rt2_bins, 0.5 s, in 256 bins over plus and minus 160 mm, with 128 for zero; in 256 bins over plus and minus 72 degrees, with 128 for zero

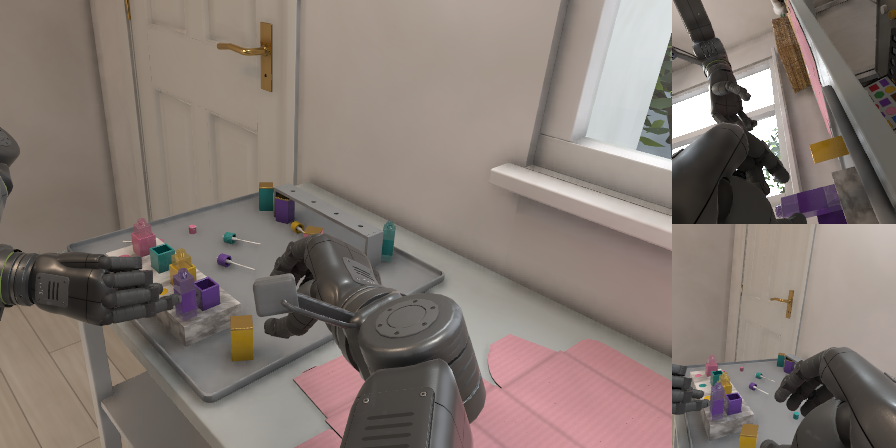R 431 -185 159, -9 71 -70, 66 57 50, 36, tips 15 21 124, 21 72 125, 4 72 125, -12 73 122, -28 75 109. L 392 3 82, 96 -4 -26, -1 98 -20, 18, tips 15 -24 124, 15 -70 125, 7 -44 74, -10 -40 66, -22 -39 59. Base. Camera 149 -551 472, 62 65 -44, 74 -68 5

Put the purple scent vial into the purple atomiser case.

0 128 128 128 128 128 128 158 128 128 128 128 128 128 128 128 128 128 128 128 128 128 128 130 126 145 131 148 155 210 128 129 128 128 127 128 128 128 128 128 128 128 128 128 128 128 128 128
